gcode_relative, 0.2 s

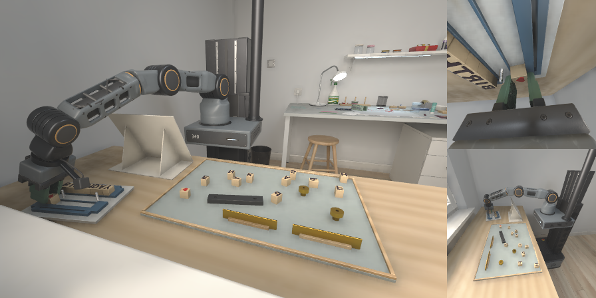R 700 -212 40, 8 -41 -91, 98 18 1, 23. Base. Camera 996 361 312, -89 -31 -33, -32 95 -1

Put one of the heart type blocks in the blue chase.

G91 G1 X0.2 Y-0.5 Z0.1 A-0.2 B0.0 C0.0 S38.1
